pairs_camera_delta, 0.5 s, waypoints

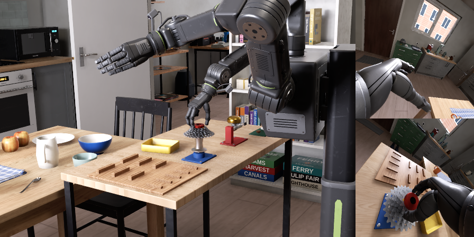R 81 19 1818, 3 97 24, -87 14 -48, 50, tips 12 8 104, 20 71 105, 5 70 105, -8 34 55, -18 33 49. L -179 -151 1277, -82 38 44, 38 -22 90, 81, tips 13 10 103, 18 -89 104, 3 -89 105, -11 -90 102, -24 -88 86. Base. Camera 567, -3 -97 -23

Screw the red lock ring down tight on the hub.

R: position x=-2 y=-1 z=+1 rotation rx=-2.6 ry=-60.9 rz=-14.2 grip=+1 thumb thumb_x=+0 thumb_y=+0 thumb_z=+0 index index_x=+1 index_y=+0 index_z=+0 middle middle_x=+0 middle_y=-1 middle_z=+0 ring ring_x=+0 ring_y=+0 ring_z=+0 little little_x=+0 little_y=+0 little_z=+0 | L: position x=+0 y=+0 z=+0 | base forward=+0 left=+0 turn_left=+0.0
